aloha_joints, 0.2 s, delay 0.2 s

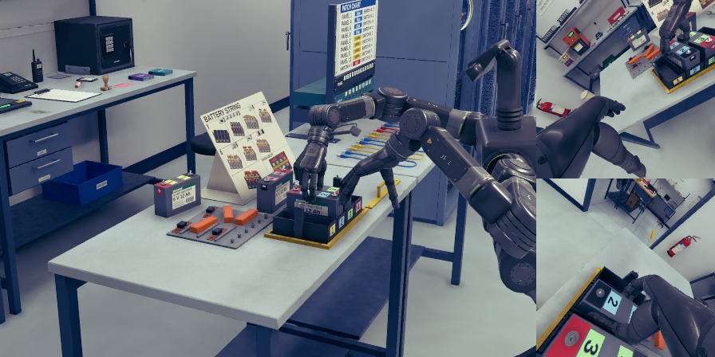R joints 108 15 -95 74 113 -58 -18, 540 65 102, -2 -3 -100, 27 96 -3, 44, tips 16 18 125, 24 77 126, 7 77 126, -10 43 56, -22 42 51. L joints 115 89 -70 123 96 -88 26, 369 371 203, 0 0 -100, -99 17 0, 96, tips 15 12 123, 21 -106 124, 4 -106 125, -13 -107 122, -28 -104 102. Torso joints 227. Base. Camera 286 2010 792, 18 -93 -31, -98 -20 0
[2.004, 1.560, -1.228, 2.143, 1.671, -1.543, 0.448, 1.00, 0.015, 0.012, 0.123, 0.021, -0.106, 0.124, 0.004, -0.106, 0.125, -0.013, -0.107, 0.122, -0.028, -0.104, 0.102, 1.890, 0.256, -1.657, 1.296, 1.970, -1.008, -0.316, 0.46, 0.016, 0.018, 0.125, 0.024, 0.077, 0.126, 0.007, 0.077, 0.126, -0.010, 0.043, 0.056, -0.022, 0.042, 0.051, 0.227, 0.000, 0.000, 0.000]

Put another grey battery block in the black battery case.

[2.004, 1.561, -1.227, 2.146, 1.671, -1.543, 0.449, 1.00, 0.015, 0.012, 0.123, 0.021, -0.106, 0.124, 0.004, -0.106, 0.125, -0.013, -0.107, 0.122, -0.028, -0.104, 0.102, 1.887, 0.258, -1.658, 1.302, 1.964, -1.008, -0.313, 0.30, 0.018, 0.054, 0.113, 0.022, 0.058, 0.122, 0.006, 0.058, 0.119, -0.010, 0.042, 0.056, -0.021, 0.041, 0.051, 0.227, 0.000, 0.000, 0.000]
